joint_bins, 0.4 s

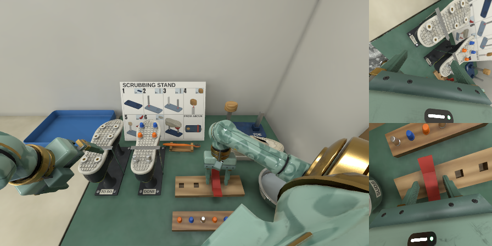R joints -3 43 -3 115 113 -138 -63, 274 -330 854, -26 22 -94, 66 75 -1, 60. L joints 108 29 -109 117 87 -63 123, 465 28 1060, 37 -33 -87, 10 -92 39, 110. Torso joints 381. Base. Head -38 42. Camera 117 -51 1424, 59 -45 -67, -61 -79 0

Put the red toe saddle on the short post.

125 119 130 124 119 127 120 139 128 128 128 128 128 128 128 255 129 128 128 128 128 128
